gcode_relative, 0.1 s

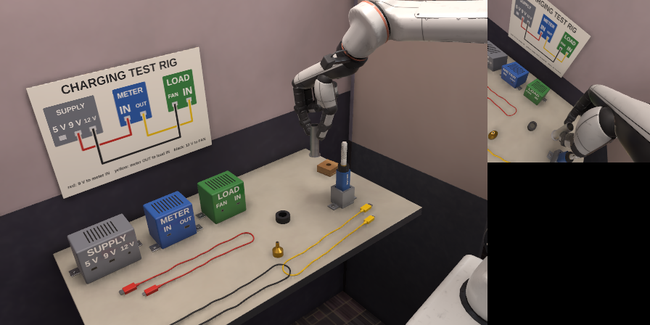R 510 48 254, 1 1 -100, 100 -9 1, 5, tips 21 47 176, 22 83 178, 9 64 90, -14 60 80, -31 60 72. Camera -73 775 689, 66 -57 -48, -68 -73 -8

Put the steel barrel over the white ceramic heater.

G91 G1 X-2.2 Y-22.4 Z7.6 A0.0 B0.0 C0.0 S0.0
